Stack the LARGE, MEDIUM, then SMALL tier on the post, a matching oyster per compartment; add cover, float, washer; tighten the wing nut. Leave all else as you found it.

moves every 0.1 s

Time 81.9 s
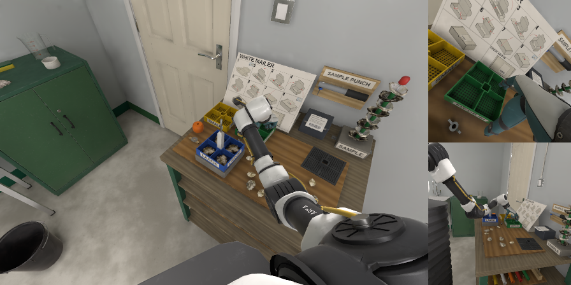C549 R551653402500600500563500578096t515491624i523603625m506604625r490540566l479539559e546618303 E476549

R499519500501499500500t500507501i500494500m500495500
R499521500t500506500i500495500m500494500
R499520499t500506500i500495500m501494500
R499514498i500495500m501494500
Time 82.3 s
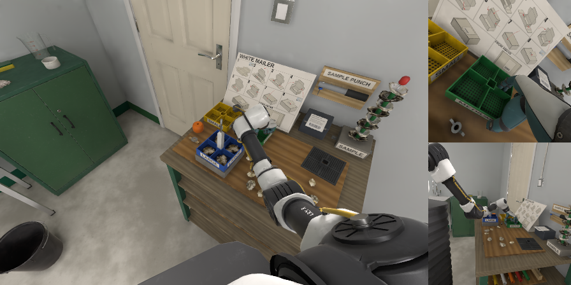C549 R551662402500600500562500578078t515502624i523593625m506596625r490540566l479539559e545619302 E476549

R499507498t500505500i500495500m500494500
Rt500506500i500495500m500494500
Ri500495500m500495500
Rt500501500i501500500m500495500
Rt500507500i500497500m500497500
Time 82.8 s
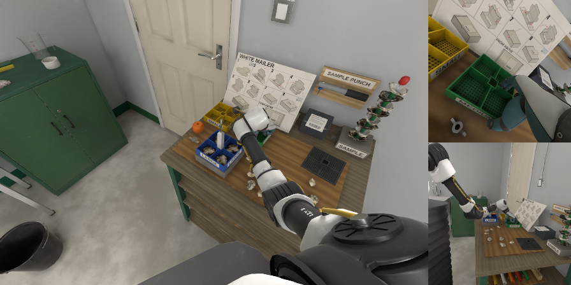C549 R551664402500600500562500578070t515505624i524590625m506590625r490540566l479539559e545619302 E476549

Rt501520499i500491500m500492499r500500498l500500498
Rt502532496i499484500m500487498r500500497
Rt502534495i499483500m499484498l501500497
Rt502535495i499481500m499483498r500500497
Ri499481499r500500497l501501498
